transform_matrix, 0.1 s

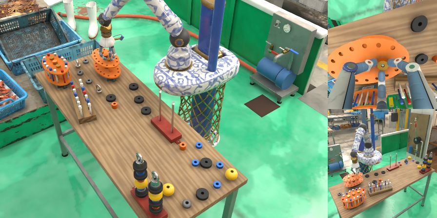R 334 -330 157, 0 0 -100, 69 72 0, 28, tips 0 -22 146, 18 12 146, -21 10 146. Base. Camera 1098 1300 1326, -44 -60 -67, -82 58 1
matrix: -0.722 0.692 0.002 0.334 0.692 0.722 -0.005 -0.330 -0.005 -0.002 -1.000 0.157; gripper: 0.028; thumb: 0.000 -0.022 0.146; index: 0.018 0.012 0.146; middle: -0.021 0.010 0.146
base: 0.000 0.000 0.000

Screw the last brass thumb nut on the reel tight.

matrix: -0.962 0.272 -0.005 0.334 0.272 0.962 -0.004 -0.330 0.003 -0.005 -1.000 0.154; index: 0.018 0.012 0.145; middle: -0.021 0.010 0.147
